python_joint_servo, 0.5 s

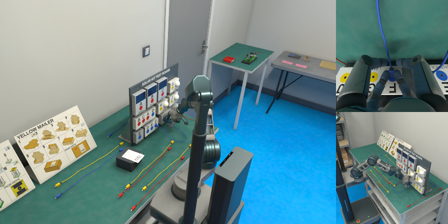R joints 95 -49 43 84 -27 24 -72, 527 -472 66, 58 -1 -81, 59 69 42, 27, tips 0 -29 158, 28 0 158, 0 18 157, -20 0 159. Torso joints 585. Base. Camera -444 913 1214, 49 -69 -53, -80 -60 4
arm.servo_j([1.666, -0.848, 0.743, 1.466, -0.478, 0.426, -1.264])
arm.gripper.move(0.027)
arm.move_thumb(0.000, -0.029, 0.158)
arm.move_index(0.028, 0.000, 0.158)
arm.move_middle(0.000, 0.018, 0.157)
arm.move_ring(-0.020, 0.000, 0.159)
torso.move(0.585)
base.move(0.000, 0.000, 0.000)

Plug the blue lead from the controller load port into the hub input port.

arm.servo_j([1.676, -0.856, 0.744, 1.477, -0.491, 0.385, -1.267])
arm.gripper.move(0.012)
arm.move_middle(0.000, 0.008, 0.153)
arm.move_ring(-0.004, 0.000, 0.151)
